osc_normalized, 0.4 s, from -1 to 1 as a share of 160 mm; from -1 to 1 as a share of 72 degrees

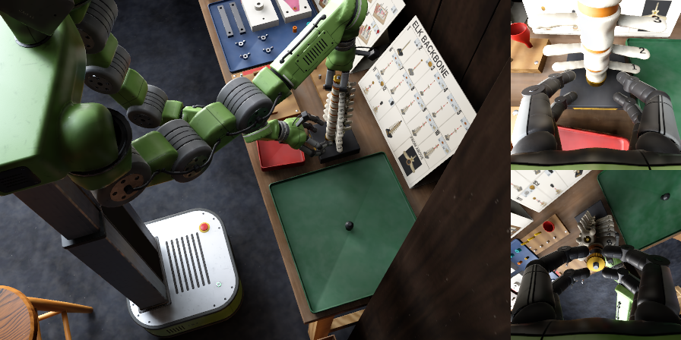R 636 43 1136, 0 0 -100, -48 -87 0, 17, tips 18 -16 131, 18 17 131, -18 16 131, -18 -17 131. L 602 42 879, 81 0 -59, 0 -100 0, 60, tips 18 38 147, 18 -38 147, -18 -38 147, -18 38 146. Base. Camera 270 -706 2196, 7 47 -88, 96 -28 -7

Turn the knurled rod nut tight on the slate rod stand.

[0.000, 0.005, -0.009, 0.000, 0.000, 0.000, 0.94, 0.000, 0.017, 0.000, 0.000, -0.028, 0.000, 0.000, -0.028, 0.000, 0.000, 0.027, 0.000, 0.000, 0.000, 0.000, 0.000, 0.000, 0.000, 0.04, 0.000, 0.000, 0.000, 0.000, 0.000, 0.000, 0.000, 0.000, 0.000, 0.000, 0.000, 0.000, 0.000, 0.000, 0.000]
